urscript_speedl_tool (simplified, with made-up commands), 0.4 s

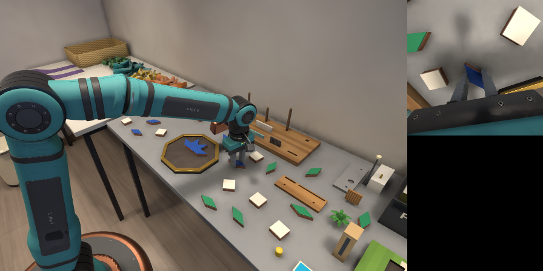R 100 617 662, 0 100 0, -85 0 -52, 28. Base. Camera 637, -3 59 81, 100 5 0

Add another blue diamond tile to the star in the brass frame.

speedl(in_tool([-0.041, 0.043, -0.070, -0.01, 0.00, 0.30]), a=5)
rq_move(199)
set_base([0.000, 0.000, 0.000])
